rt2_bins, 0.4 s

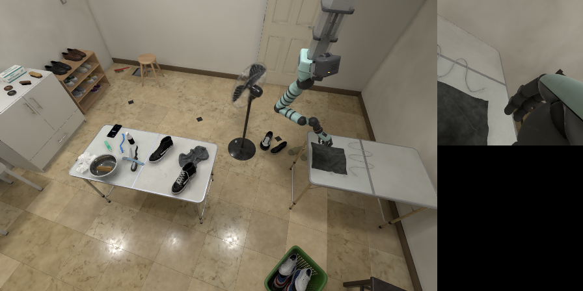R 134 303 234, 9 21 -97, 37 90 23, 53, tips 15 13 124, 24 81 125, 5 81 125, -11 40 66, -27 38 59. Base. Camera 1332 -313 1563, -58 -13 -80, -24 97 1

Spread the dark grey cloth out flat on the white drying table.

0 129 132 141 133 126 127 23 128 116 128 129 139 128 128 139 128 128 128 128 128 128 128 128 128 128
